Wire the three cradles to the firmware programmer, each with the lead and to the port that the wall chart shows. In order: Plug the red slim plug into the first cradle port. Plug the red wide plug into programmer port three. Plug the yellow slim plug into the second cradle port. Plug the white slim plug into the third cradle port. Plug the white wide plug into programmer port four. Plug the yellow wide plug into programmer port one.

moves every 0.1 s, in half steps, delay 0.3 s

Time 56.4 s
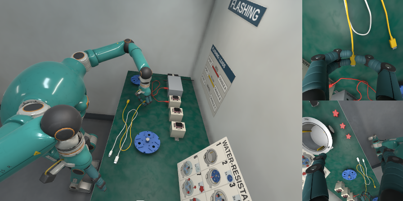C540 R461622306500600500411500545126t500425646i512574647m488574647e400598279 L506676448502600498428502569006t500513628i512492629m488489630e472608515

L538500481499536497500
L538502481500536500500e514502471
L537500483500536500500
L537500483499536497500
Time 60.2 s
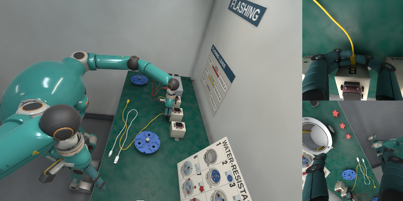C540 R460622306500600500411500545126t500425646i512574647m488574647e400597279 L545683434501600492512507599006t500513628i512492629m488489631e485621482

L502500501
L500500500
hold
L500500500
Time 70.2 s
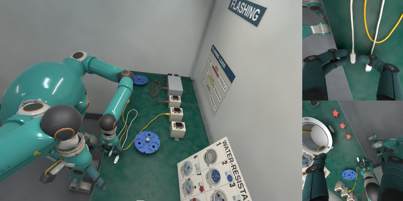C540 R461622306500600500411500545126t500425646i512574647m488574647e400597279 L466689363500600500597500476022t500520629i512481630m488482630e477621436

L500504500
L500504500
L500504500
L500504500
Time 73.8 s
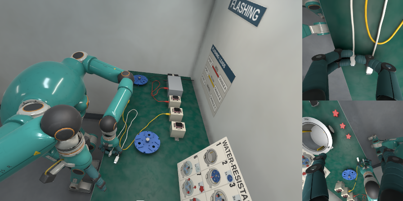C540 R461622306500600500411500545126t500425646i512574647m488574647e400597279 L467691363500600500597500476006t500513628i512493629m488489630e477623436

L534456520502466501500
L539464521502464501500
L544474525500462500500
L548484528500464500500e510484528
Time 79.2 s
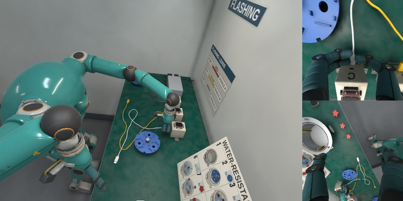C540 R461622306500600500411500545126t500425646i512574647m488574647e400597279 L539683403499600499506501600006t500513629i512492630m488489630e482622451

hold
hold
L503500499
L507500498
L509500497501500498500
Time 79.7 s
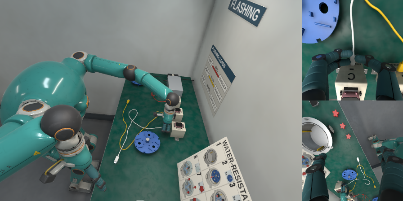C540 R461622306500600500411500545126t500425646i512574647m488574647e400597279 L539683403499600499505501600006t500513629i512492630m488489630e482621452

L509500499
L509500499
L508500501
L507500498
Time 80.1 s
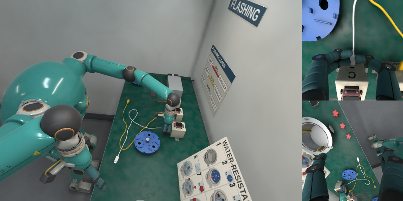C540 R461622306500600500411500545126t500425646i512574647m488574647e400597279 L540683403500600499505501600006t500513629i512492630m488489630e482621449

L509500499
L511500499
L510500501e480508453
Le483506463
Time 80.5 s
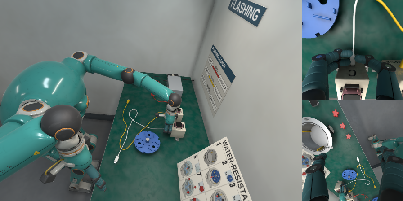C540 R461622306500600500411500545126t500425646i512574647m488574647e400597279 L542683403500600499505501600006t500513629i512492630m488489630e480622445

hold
hold
L506500502
hold
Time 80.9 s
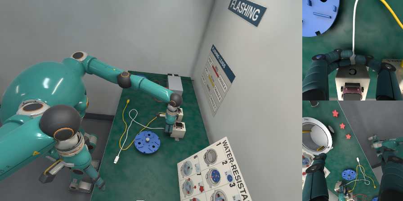C540 R460622306500600500411500545126t500425646i512574647m488574647e400598279 L543683402499600499506501600006t500513629i512492630m488489630e476624436

hold
L504500501e518492546
L494500504e534486583
L485500506
L482500504
L484500503
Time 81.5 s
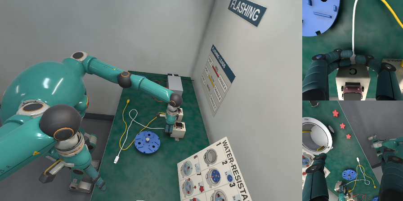C540 R460622306500600500411500545126t500425646i512574647m488574647e400598279 L543683402500600500505500600006t500513629i512492630m488489630e478623439

L489496503498502499500
L493498502
hold
L498500499
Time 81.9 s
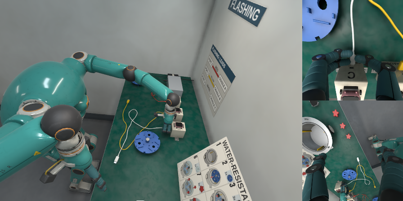C540 R461622306500600500411500545126t500425646i512574647m488574647e400597279 L540683403500600500505500600006t500513629i512492630m488489631e482621451

hold
hold
hold
hold
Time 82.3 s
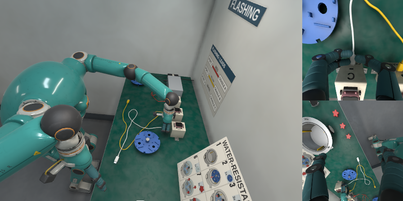C540 R461622306500600500411500545126t500425646i512574647m488574647e400597279 L539682403500600499506501600006t500513629i512492630m488489631e483621454

L509502497503498499500
L516502495503498497500
L514502496
L511500499501500498500
L504500499
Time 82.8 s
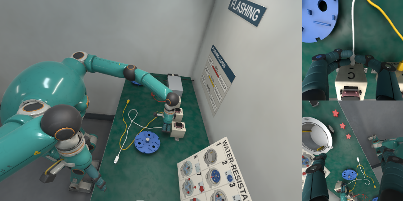C540 R461622306500600500411500545126t500425646i512574647m488574647e400597279 L540683403501600500505500600006t500513629i512492630m488489631e483621452

hold
hold
L502500501
L504500499
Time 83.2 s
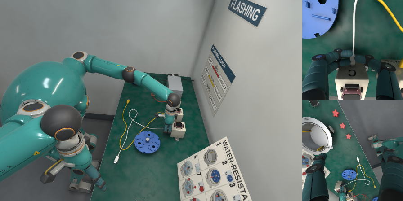C540 R461622306500600500411500545126t500425646i512574647m488574647e400597279 L542683403502600500505500600006t500513629i512492630m488489631e481622447

L504500499
L504500499
L506500500
hold
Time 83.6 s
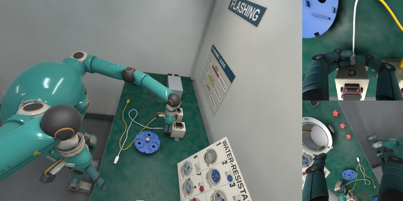C540 R461622306500600500411500545126t500425646i512574647m488574647e400597279 L542683403502600500505499600006t500513629i512492630m488489630e481622447

hold
hold
L500500500
L499500502
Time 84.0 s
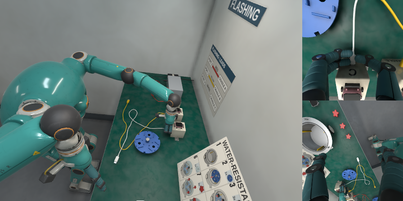C540 R461622306500600500411500545126t500425646i512574647m488574647e400597279 L543683403502600500505499600006t500513629i512492630m488489630e480622445

hold
L497500501
L499498502
L504498501
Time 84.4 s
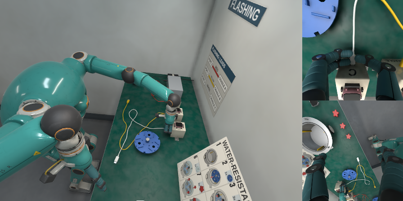C540 R461622306500600500411500545126t500425646i512574647m488574647e400597279 L543683403502600500505499600006t500513629i512492630m488489630e481622446

L506500500
L504498499
hold
hold
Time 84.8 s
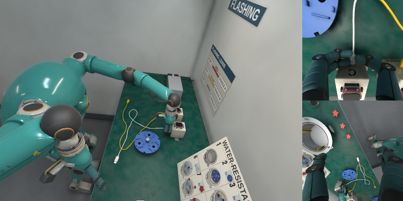C540 R461622306500600500411500545126t500425646i512574647m488574647e400597279 L542683403502600500505499600006t500513629i512492630m488489631e481622446

L501498496
hold
L499500497
L497502497
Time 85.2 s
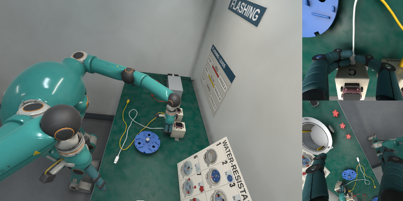C540 R461622306500600500411500545126t500425646i512574647m488574647e400597279 L543683403502600500505499600006t500513629i512492630m488489630e481622445

L499502496
L503502497
L504502499
hold
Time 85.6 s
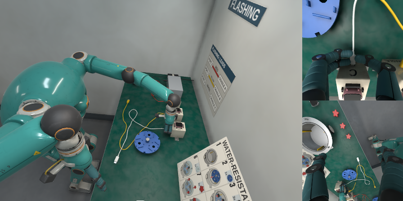C540 R461622306500600500411500545126t500425646i512574647m488574647e400597279 L542683402502600500505499600006t500513629i512492630m488489630e481622446

hold
L501504503
L501504504
L500504506
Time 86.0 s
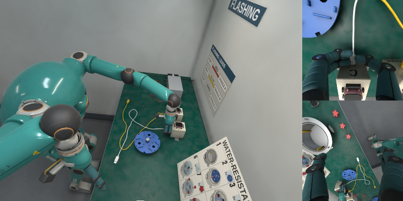C540 R460622306500600500411500545126t500425646i512574647m488574647e400597279 L542683402502600500505499600006t500513629i512492630m488489630e480622444

L498502506
L500500506
L503502505
L503502503
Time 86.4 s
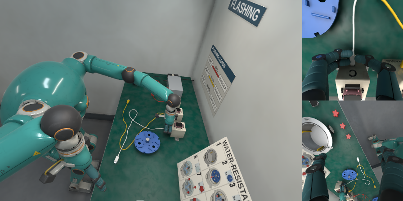C540 R461622306500600500411500545126t500425646i512574647m488574647e400597279 L542683403502600500505500600006t500513629i512492630m488488630e481622447

L504500501
L504500499
L505498497
hold
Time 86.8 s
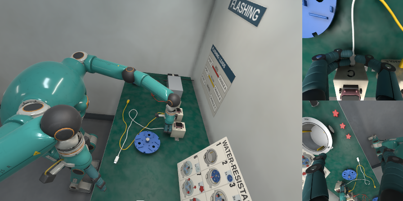C540 R461622306500600500411500545126t500425646i512574647m488574647e400597279 L542683403502600500505499600006t500513629i512492630m488488630e481622448

L502496501
L500494500
hold
L499494497
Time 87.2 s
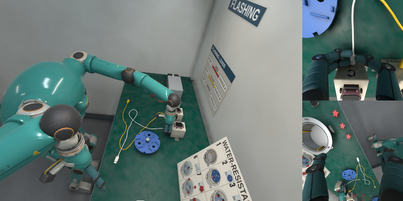C540 R461622306500600500411500545126t500425646i512574647m488574647e400597279 L542683403502600501505499600006t500513629i512492630m488489630e481622446

hold
L501498496
L505500497
hold
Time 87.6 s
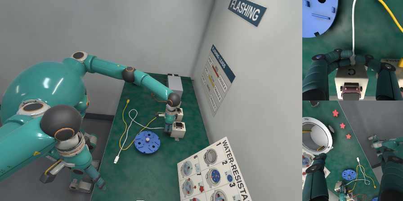C540 R461622306500600500411500545126t500425646i512574647m488574647e400597279 L542682403502600500505499600006t500513629i512492630m488489630e481622447

L506500502
L505502504
L501500503
L502500501
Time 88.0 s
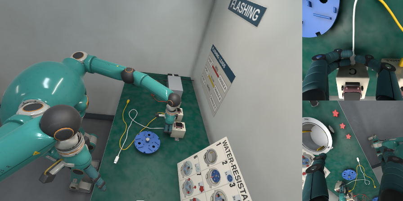C540 R460622306500600500411500545126t500425646i512574647m488574647e400597279 L542682402502600500505499600006t500513629i512492630m488489630e480622445

L501502503
L500502500
L501502498
hold
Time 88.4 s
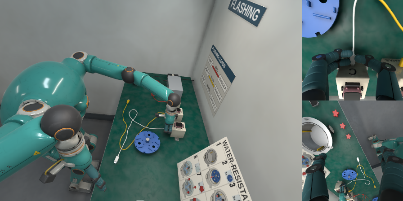C540 R461622306500600500411500545126t500425646i512574647m488574647e400597279 L542682402502600500505499600006t500513629i512492630m488489630e481622446

L503500499
L504500499
L504498499
L504498499
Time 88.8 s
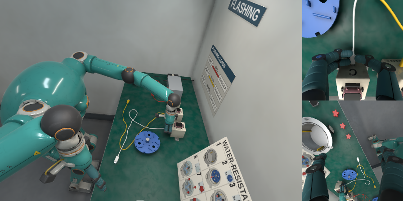C540 R461622306500600500411500545126t500425646i512574647m488574647e400597279 L542683402502600500505499600006t500513629i512492630m488489630e481622446

hold
L506500500
hold
L504498501
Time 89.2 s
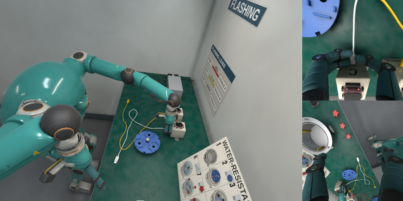C540 R461622306500600500411500545126t500425646i512574647m488574647e400597279 L543683402502600500505499600006t500513629i512492630m488489630e480622444

hold
L506500502499498497500
hold
L508500503
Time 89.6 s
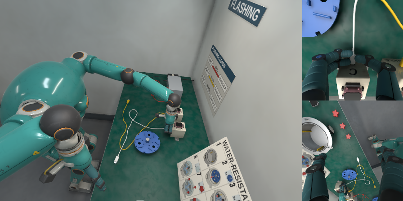C540 R461622306500600500411500545126t500425646i512574647m488574647e400597279 L543682402502600500505499600006t500513629i512492630m488489630e480622444

L509500503501498498500
L510498501499498496500
L510498501
L512500502
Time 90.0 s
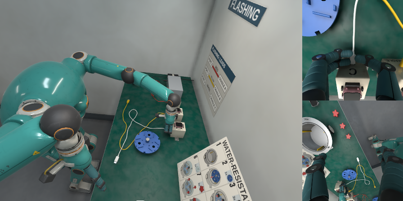C540 R460622306500600500411500545126t500425646i512574647m488574647e400597279 L543683402503600500504500600006t500513629i512492630m488489630e481622446

L512500502501500498500
L511500504499498496500
L511500504
L513498504499498496500
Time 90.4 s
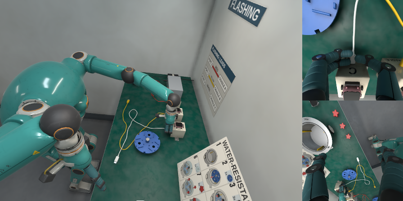C540 R460622306500600500411500545126t500425646i512574647m488574647e400597279 L543682402504600500504500600006t500513629i512492629m488489630e481622446

L513498504499498496500
L511498504499498496500
L511498504499498496500
L513498504500500494500
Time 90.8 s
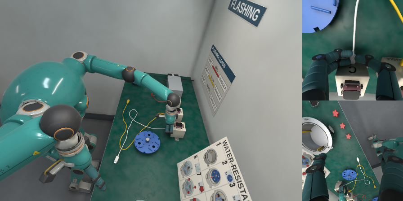C540 R461622306500600500411500545126t500425646i512574647m488574647e400597279 L544682402507600500503500600006t500513629i512493629m488489631e481622448

L513498504500502494500
L515498505500502494500
L515498505500502494500
L515496505500502494500
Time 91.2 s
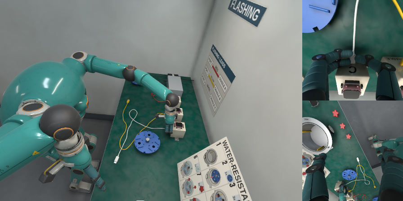C540 R460622306500600500411500545126t500425646i512574647m488574647e400597279 L544683402510600500504500600006t500513629i512493629m488489631e482622450

L515496505500500494500
L503502499500500500500
hold
hold
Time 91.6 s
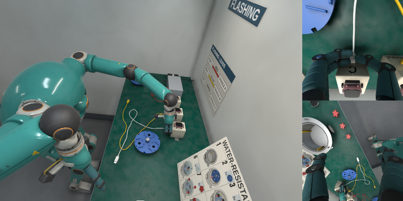C540 R460622306500600500411500545126t500425646i512574647m488574647e400597279 L544683402513599500506500600006t500513629i512492629m488489631e483621453

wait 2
L502502501
L500502500
L498502499
hold
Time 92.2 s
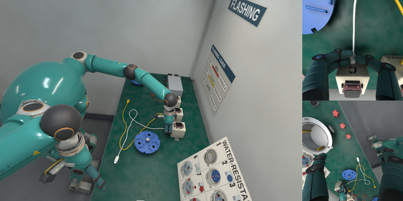C540 R461622306500600500411500545126t500425646i512574647m488574647e400597279 L544683402512599500506500600006t500513629i512493629m488489630e483621454

L498500499
hold
hold
hold
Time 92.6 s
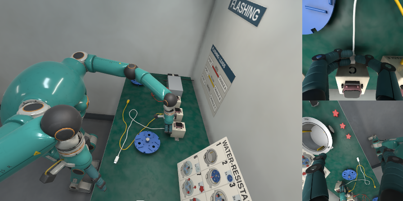C540 R461622306500600500411500545126t500425646i512574647m488574647e400597279 L544683402513599499506500600006t500513629i512493629m488489630e483621455

hold
Lt500490494i500507496m500509495
L500500500t500500498i500496499m500499498
L500498500t500511501i500488501m500488500
L498492499t500516502i500482501m500484500
L496478501t500516503i500482502m500485501
L489464501t500509502i500489501
L477452494500506500500t500503500i500495500m500497500
L465450486501512503500
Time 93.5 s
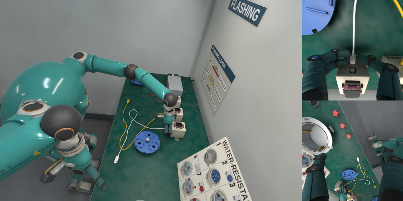C540 R461622306500600500411500545126t500425646i512574647m488574647e400597279 L544682402512599499506500600023t500521630i512483630m488480630e483621455

L456462479501522503500t500499499
L454478472501530503500t500499499
L454490472501534503500e499484502
L453498470501536503500e501492498
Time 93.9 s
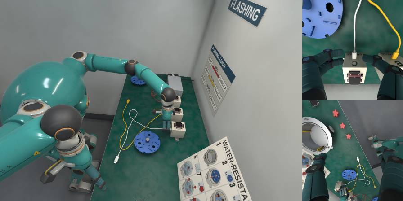C540 R461622306500600500411500545126t500425646i512574647m488574647e400597279 L539673401512599499510500599041t500530631i512473631m488472631e484615458

L454500468501534503500e500500494
L454502468503534503500e497498489
L454496468502534501500
L452500467501536503500
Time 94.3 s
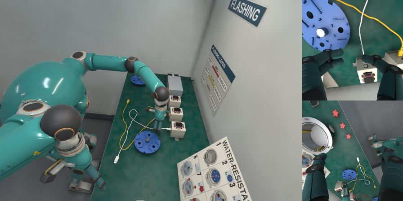C540 R461622306500600500411500545126t500425646i512574647m488574647e400598279 L529670394510599497535499594040t500529630i512472631m488472631e484612460

L454500468503536503500
L454500468504534501500
L454500468502534501500
L454500468502534501500
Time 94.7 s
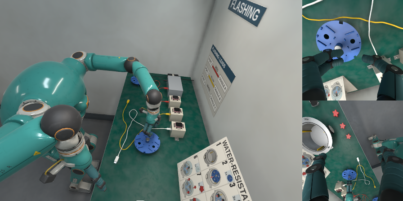C540 R461622306500600500411500545126t500425646i512574647m488574647e400597279 L518670387508600497558498581040t500529630i512472631m488472631e483612457

L454500468502534501500
L454500468502534501500
L454500468502536501500
L453498470502536501500e492492472
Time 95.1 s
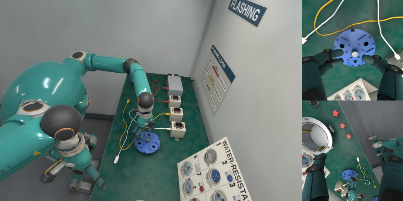C540 R461622306500600500411500545126t500425646i512574647m488574647e400597279 L508670380507600497578496563040t500529630i512472631m488472631e482612453

L451500469502534501500
L454500468503534499500
L452500467503534499500
L454500468503534499500
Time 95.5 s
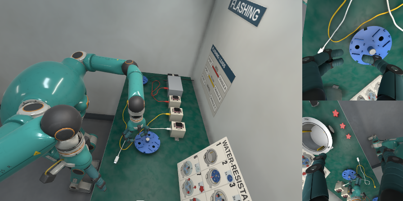C540 R461622306500600500411500545126t500425646i512574647m488574647e400597279 L497670373506600497592495539040t500529630i512472631m488472631e481611448

L454506468503536499500
L456510468503536499500
L457518471502534501500
L460528474502532501500
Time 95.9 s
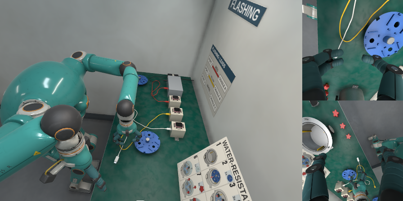C540 R461622306500600500411500545126t500425646i512574647m488574647e400597279 L487670366507600498599494514040t500529630i512472631m488472631e478611442

L469540479501532498500e492516480
L478546484501528498500e493518483
L488540492500516500500e497518491
L495532496
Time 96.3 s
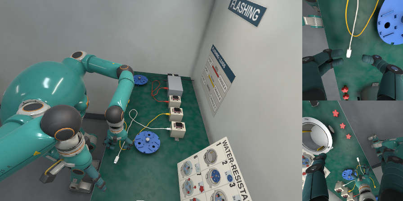C540 R461622306500600500411500545126t500425646i512574647m488574647e400597279 L477674359506600498599493487040t500529630i512472631m488472631e476614435

L498518499500500500500
L500508500
L500502500
hold
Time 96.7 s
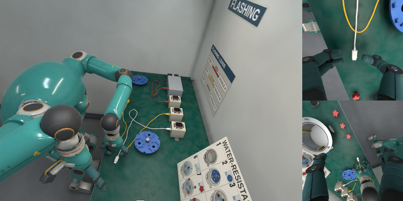C540 R461622306500600500411500545126t500425646i512574647m488574647e400597279 L474683357507600498596493474040t500529630i512472631m488472631e475617433

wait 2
L502502501t500495500i500505500m500505500
L505504497
L506506496500502500500i500505500m500505500
L503510497t500497500i500504500m500504500
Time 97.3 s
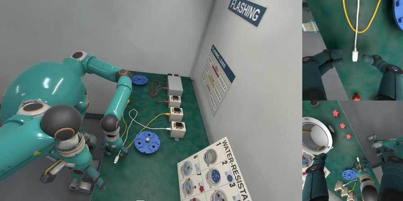C540 R461622306500600500411500545126t500425646i512574647m488574647e400597279 L474684357507600498596493474040t500529630i512472631m488472631e475618432

L503510497
L503510497t500498500
L503510497499502497500t500500499i500502499m500502499
L505510497t500496497i500505498m500505498
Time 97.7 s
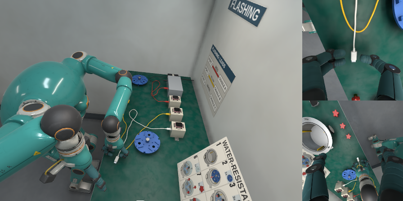C540 R461622306500600500411500545126t500425646i512574647m488574647e400597279 L475685357507600498596493473030t500524630i512478631m488478631e474619432

L503510499t500499499i500501500m500501500
L502510501t500496498i500503499m500503499
L500510500t500501501i500498501m500498501
L500508500i500498501m500498501
